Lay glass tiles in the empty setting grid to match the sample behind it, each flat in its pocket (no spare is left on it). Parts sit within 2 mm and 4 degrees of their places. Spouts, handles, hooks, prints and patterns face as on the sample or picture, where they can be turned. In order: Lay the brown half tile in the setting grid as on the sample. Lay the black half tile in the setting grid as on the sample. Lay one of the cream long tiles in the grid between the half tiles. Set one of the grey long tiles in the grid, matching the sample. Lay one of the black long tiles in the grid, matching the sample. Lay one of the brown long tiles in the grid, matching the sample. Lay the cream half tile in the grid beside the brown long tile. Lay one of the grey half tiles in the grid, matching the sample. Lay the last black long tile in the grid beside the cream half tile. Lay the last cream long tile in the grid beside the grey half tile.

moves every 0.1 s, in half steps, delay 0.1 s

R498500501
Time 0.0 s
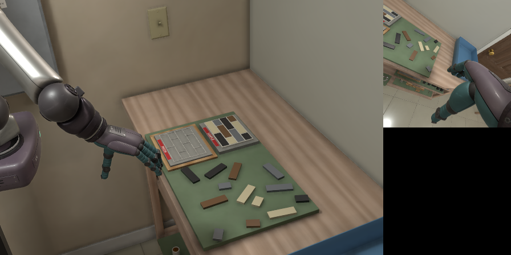C534 R454666454500600500598500520096t515488623i521606624m504606625r487607622l472604602e371565492

Rm500498500
Ri498500500m500481499r500489501l500498501
Ri496500500m500456485r500458494l502476507
Ri495500500m502445462r502437467l506446496
Rm502459456r503449447l507439468
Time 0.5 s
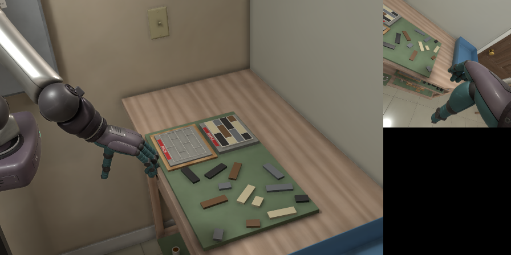C534 R454666455500600500598500520086t515488623i518605624m504572617r487577620l473589608e371565492

Ri498500500m502482469r502477457l505461455
R499498498l501489465
Rm500499494r500500496l500500486
Rm500500495r500500498l501500497
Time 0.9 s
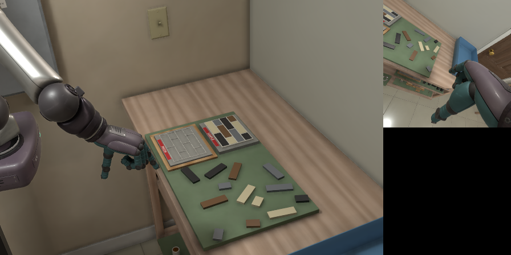C534 R454666454500600500598500520072t515488623i516605624m506543578r490540571l478538564e371565492

Rr500500498l501500498 B504497500
Rr500500498 B514489500
Rr500500498l500500498 B527479500
Rr500500498 B535473499
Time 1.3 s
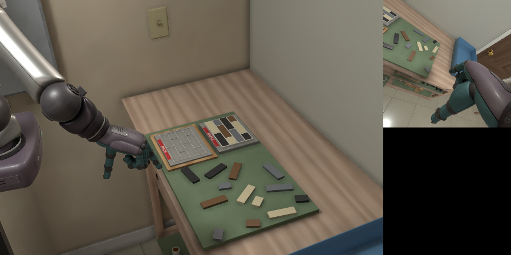C534 R459665452500600500598500520072t515488623i515605624m506543574r490539568l479538561e378565489

Rl500500499 B535473499
Rl500501499 B528478500
Rr500501499 B515488500
hold
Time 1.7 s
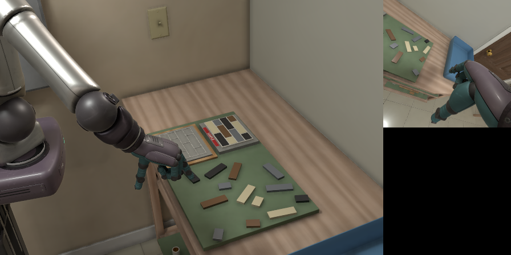C534 R475667444499600500598501520072t515488623i515605624m506543574r490539567l479539560e390565482

hold
hold
hold
hold
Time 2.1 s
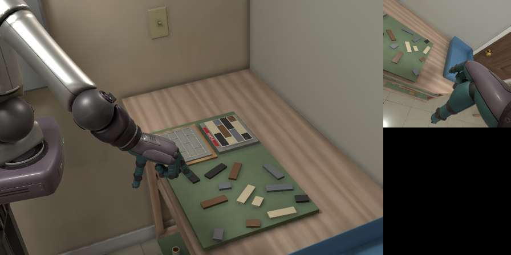C534 R473666444500600500598500520072t515488623i515606624m506543574r490540566l479539560e391565482

hold
hold
R498498501500498500500t500501500i500499500
R505500504500490500500t500512501i500489501
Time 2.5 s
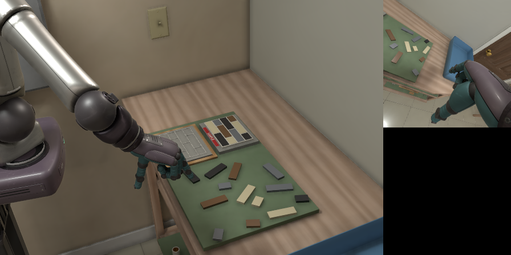C534 R474666444500600500598500520072t515488623i515605624m506543574r490540566l479539560e391565482

R515500510500482500500t500512501i500488501
R531502519500470500500t500513499i500485495
R545502528500460500500t500511493i500486487
R560502538500454500500t500513486i500486484
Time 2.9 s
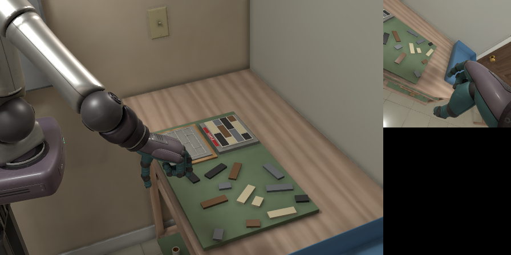C534 R477666446500600500595500530048t515502623i516588622m506543574r490540566l479539560e393566480

R570502544500452500500t501511484i501489488
R575502545500452500500t501512489i501491495
R577502549502452499500t500505495i500498499
R577502549502452499500i500497500
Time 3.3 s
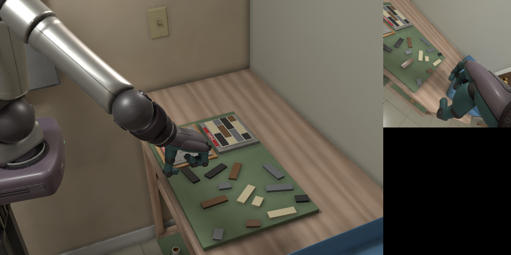C534 R490667454499600500582501557025t516519607i516573608m506543574r490540566l479539560e405570474

R577502549501452497500t500501499i500498499
R577502549499450498500t501508498i502491497m500500498r500500498l500500498
R577502549499450498500t500503499i500497499m501500500r500500499l500500499
R576502550500452500500t501509498i501492497m500500498r500500498l500500498
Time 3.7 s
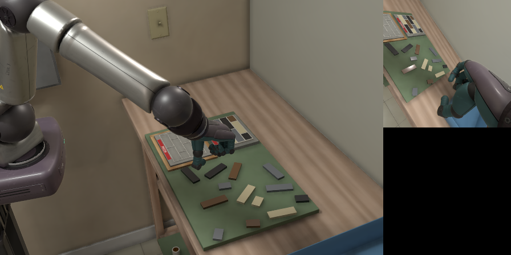C534 R501667460500600500566500575018t516523606i518568606m506543573r490540565l478539559e413574470

R575502548500452500500t500499501i499504502m500500501r500500501l501500501
R575502548502452499500
R576502547502452499500t500496501i499506502
R574504546502452499500m500500501
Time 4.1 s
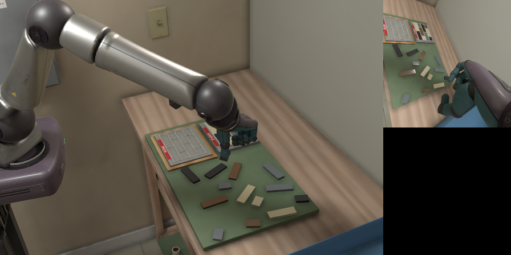C534 R514668468500600500544500590018t516523606i517570608m506543574r490540566l479539559e425583467

R567506543500452500500
R554510536500452500500
R542512530500456500500
R526512518499464498500
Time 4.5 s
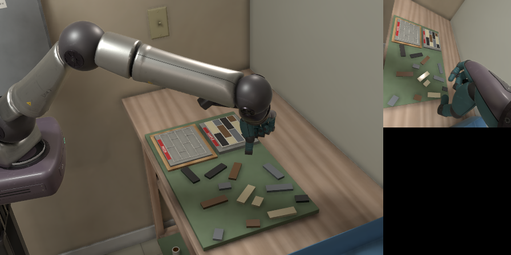C534 R526669475500600500515500599020t517522606i517572608m506543574r490540566l479539560e441598466

R515512510499476498500
R505508504500486500500
hold
hold
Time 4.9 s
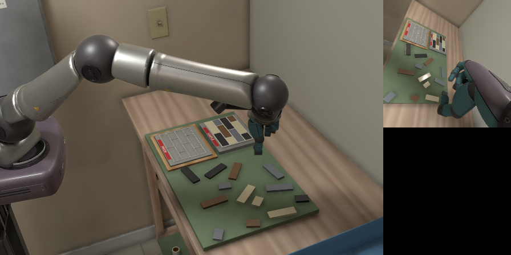C534 R528671476500600500505500600020t517522606i517572608m506543574r490540566l479539560e445602466

hold
R498498501
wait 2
R497504502
R496512500e502514503
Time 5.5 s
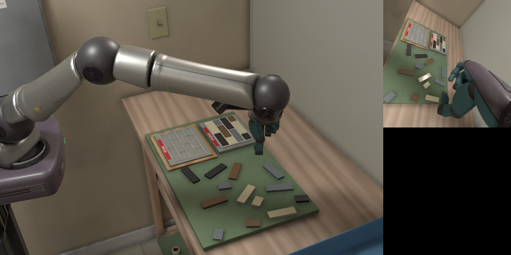C534 R528671476500600500504500600020t517522606i517572608m506543574r490540566l479539560e446603467

R497524499e502526503
R497534499e502540503
R498544501e501548502
R498556501e502554499
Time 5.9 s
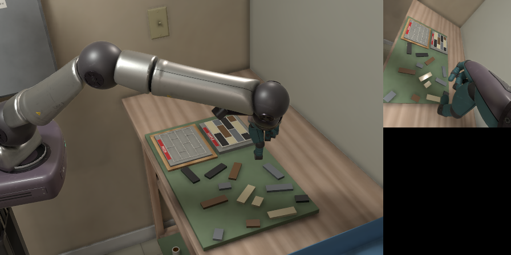C534 R528675476500600500504500600020t517522606i517572608m506543574r490540566l479539560e446606467

R498558501e502554499
R497556499e502554499
R497552499e500554500
R497552499e500554500
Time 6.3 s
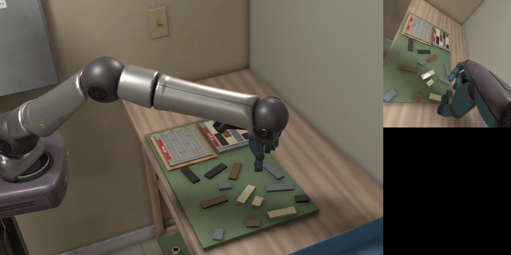C534 R528685476500600500504500600020t517522606i517572608m506543574r490540566l479539560e446614467

R498550501e500554500
R497548502e501552502
R497552502e501554502
R497550502e501554502
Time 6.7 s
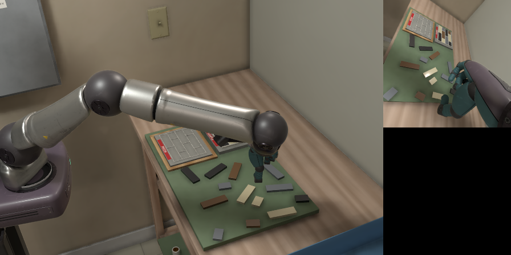C534 R528693476500600500504500600020t517522606i517572608m506543574r490540566l479539560e446623467

R498550501e500556500
R497550499e500556500
R497554499e502558499
R497554499e501558502
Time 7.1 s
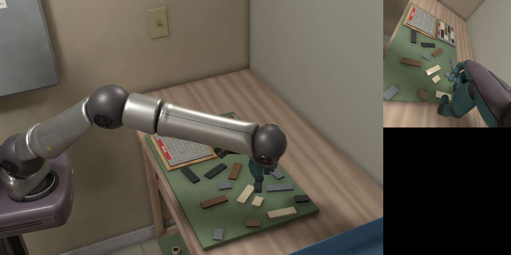C534 R528701476500600500504500600020t517522606i517572608m506543574r490540566l479539560e446631467

R498556501e503558501
R498552501e501556502
R498550501e500556500
R498550501e500556500
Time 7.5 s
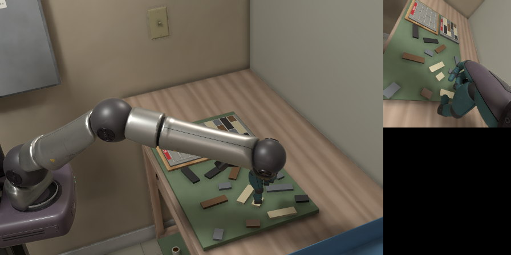C534 R528711476500600500504500600020t517522606i517572608m506543574r490540566l479539560e446642467

R497552499e500556500
R497552499e500556500
R497552499e500556500
R498552501e501556502
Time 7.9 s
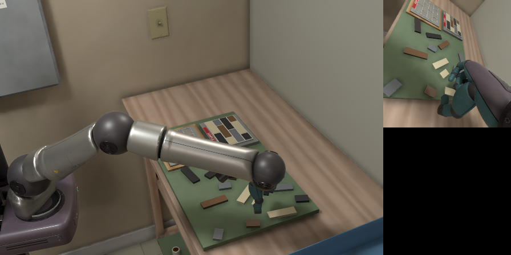C534 R528720476500600500504500600020t517522606i517572608m506543574r490540566l479539560e446651467

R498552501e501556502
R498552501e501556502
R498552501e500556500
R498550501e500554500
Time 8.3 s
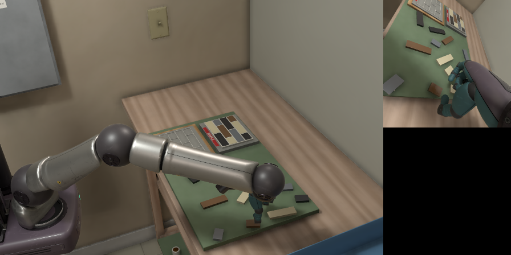C534 R528727476500600500504500600020t517522606i517572608m506543574r490540566l479539560e446657467

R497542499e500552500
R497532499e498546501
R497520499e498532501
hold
